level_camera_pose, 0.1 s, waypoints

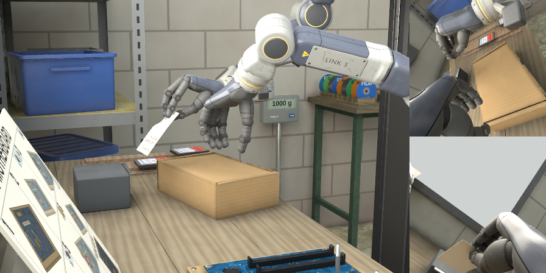R -77 172 1151, -70 65 -30, -60 -76 -24, 0, tips 15 39 124, 21 50 125, 4 51 125, -12 48 121, -27 49 109. L 52 214 1025, -1 100 2, 68 2 -73, 35, tips 15 -22 124, 21 -72 125, 4 -72 125, -12 -72 122, -28 -75 109. Base. Camera 1186, 0 19 98, 100 1 0
R481543538430565470440424476000t500500500i500500500m500500500r500500500l500500500 L513554506499600502568502427035t500500500i500500500m500500500r500500500l500500500 B500500500

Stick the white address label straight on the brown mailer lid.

R498543538427555459452416474000t501507497i499495498m500498499r500499500l500501500 L513553506499600502568502427035l500499500 B501500500
